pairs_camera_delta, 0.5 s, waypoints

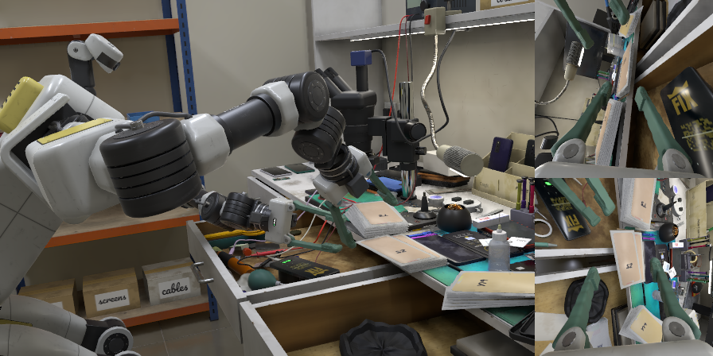R 195 79 1073, 45 61 65, 71 -68 15, 101. L 150 122 1215, 88 17 -44, -12 98 14, 48. Camera 409, -8 -97 -21

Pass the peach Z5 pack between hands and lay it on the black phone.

R: position x=-5 y=-5 z=-26 rotation rx=+6.9 ry=+16.2 rz=-29.6 | L: position x=+29 y=+0 z=-16
